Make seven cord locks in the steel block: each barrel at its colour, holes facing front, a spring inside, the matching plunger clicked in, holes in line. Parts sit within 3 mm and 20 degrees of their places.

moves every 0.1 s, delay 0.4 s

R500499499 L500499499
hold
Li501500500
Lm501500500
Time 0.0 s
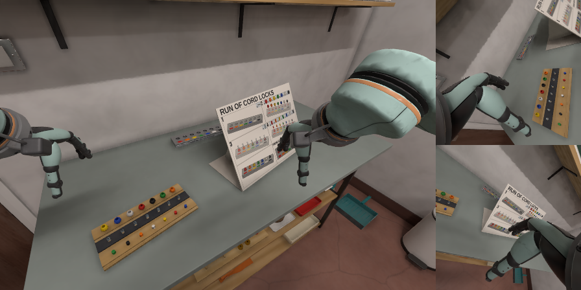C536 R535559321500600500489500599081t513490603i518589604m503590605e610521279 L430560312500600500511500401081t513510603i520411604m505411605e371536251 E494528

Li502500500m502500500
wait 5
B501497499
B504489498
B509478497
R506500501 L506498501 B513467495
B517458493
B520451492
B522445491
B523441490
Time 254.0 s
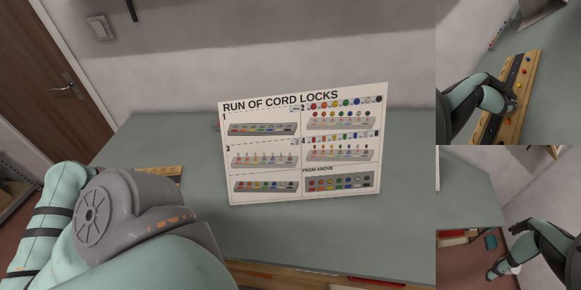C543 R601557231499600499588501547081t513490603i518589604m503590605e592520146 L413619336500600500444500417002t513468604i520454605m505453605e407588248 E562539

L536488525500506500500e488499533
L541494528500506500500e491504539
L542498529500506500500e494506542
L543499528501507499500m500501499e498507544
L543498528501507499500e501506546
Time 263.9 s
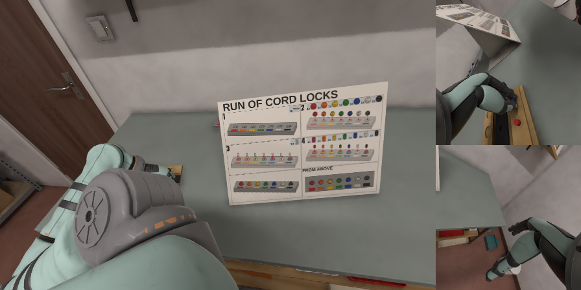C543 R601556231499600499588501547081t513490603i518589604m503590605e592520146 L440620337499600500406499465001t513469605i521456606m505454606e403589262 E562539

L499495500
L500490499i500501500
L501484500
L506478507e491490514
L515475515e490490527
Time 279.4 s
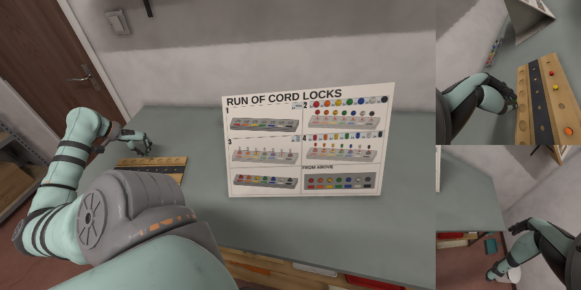C543 R601556231500600499588501547081t513490603i518589604m503590605e592520146 L421608370500600499415499447003t512469605i520455605m505452605e399584291 E562539

L545498523501494500500e516507529
L545498523501494500500e517504530
L544498523500495499500e519502531
L544498523500494499500e521501532
L545499523501494500500e523501531
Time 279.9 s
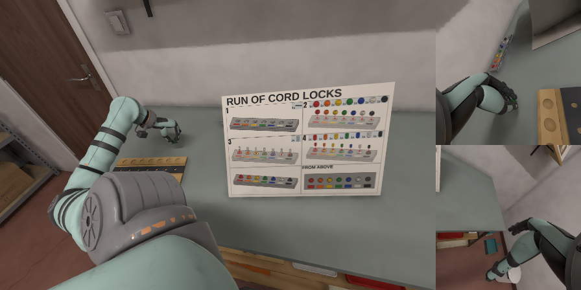C543 R601556230500600499588501547081t513490603i518589604m503590605e592520146 L446608383499600500422499438003t512469605i520455605m505452605e405586306 E562539

L545498523501494500500e525500531
L545498523501494500500e527497531
L544498523501494500500e530497530
L544498523501494500500e533497529
L545498523501494499500e536496528
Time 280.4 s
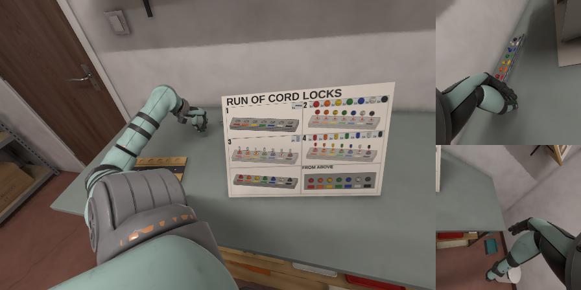C543 R600556230500600499588501547081t513490603i518589604m503590605e592520146 L469608395500600499428499430003t512469605i520455605m505452605e414587320 E562539

L545498523501494499500e538495526
L544498523501494500500e541495523
L543498523501494500500e545496521
L540497521501494500500
L535498517501494500500
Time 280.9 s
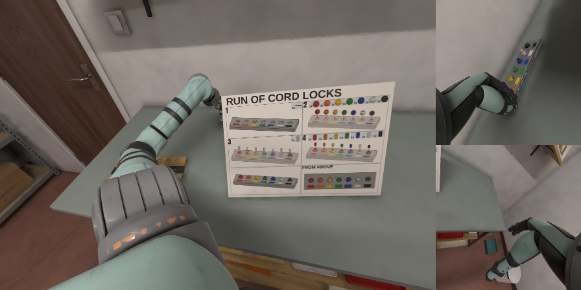C543 R600556230500600499588501547081t513490603i518589604m503590605e592520145 L493608409500600499436499423003t512469605i520455605m505452605e431584337 E562539

L526501512501494500500
L514504507501495500500
L506504503
L501501500501499499500
hold
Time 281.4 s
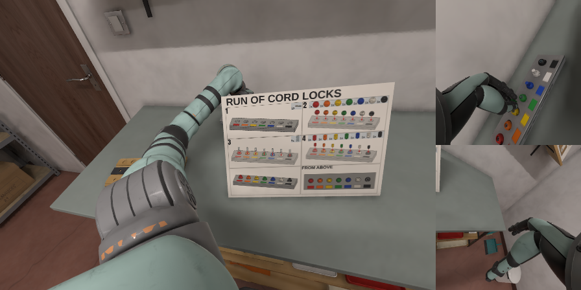C543 R600556230500600499588501547081t513490603i518589604m503590605e591520145 L516609421500600499447499415003t512469605i520455605m505452605e456581348 E562539

hold
hold
hold
hold
hold
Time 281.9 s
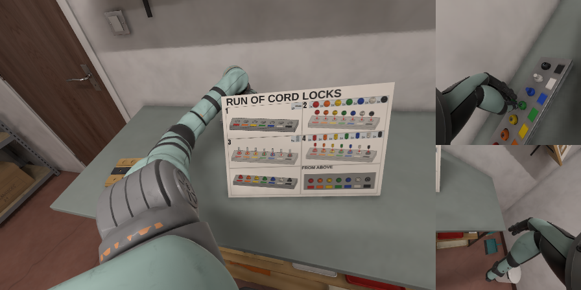C543 R600556230500600499588501547081t513490603i518589604m503590605e591520145 L518610422500600500449500414003t512469605i520455605m505452605e458581348 E562539

L499498498
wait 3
L500502498
L500507498
L500508498
L500507498
L499503499
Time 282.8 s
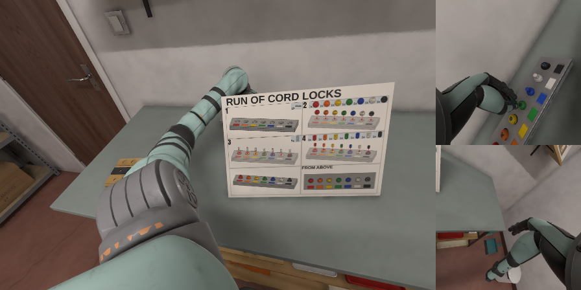C543 R600556230499600499588501547081t513490603i518589604m503590605e591520145 L518610422500600500449500414003t512469605i520455605m505452605e458582348 E562539

hold
hold
hold
hold
hold
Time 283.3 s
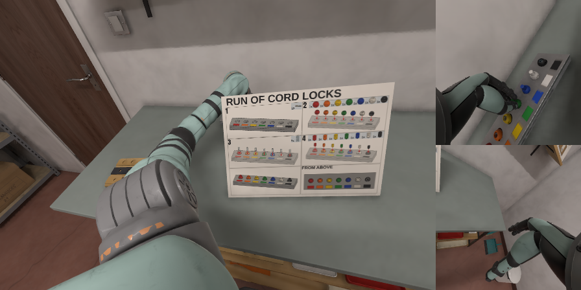C543 R600556230499600499588501547081t513490603i518589604m503590605e591520145 L518615422500600500449500414003t512469605i520455605m505452605e458583347 E562539

Lt500501500i500499500m500499500
hold
Lt500502500i500498500m500498500
Lt500503500i500497500m500497500
Lt500504500i500494500m500496500
Lm500498500
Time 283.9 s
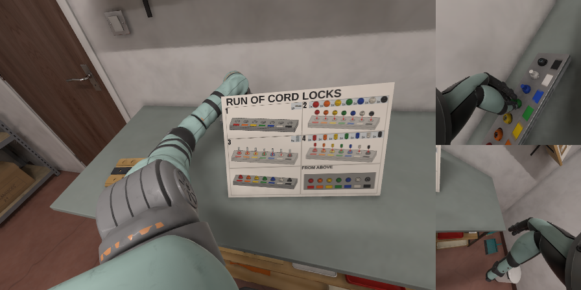C543 R600556230499600499588501547081t513490603i518589604m503590605e591520145 L518615422500600500449500414004t512469605i520454605m505451605e458583347 E562539

Li500497500
hold
hold
L500493498
L499486498
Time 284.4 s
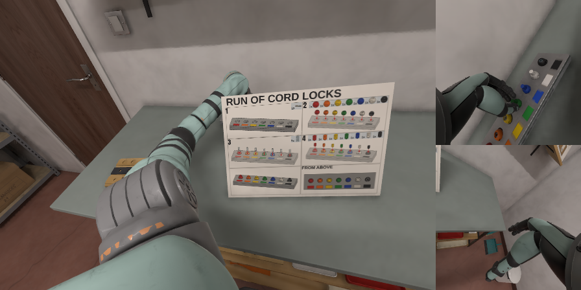C543 R600556230499600499588501547081t513490603i518589604m503590605e591520145 L518615422500600500449500414012t512473605i520449605m505448605e458583347 E562539

L490483492
L479485484
L468489477500499500500
L460493472500498500500
L456497469499498501500e456506479
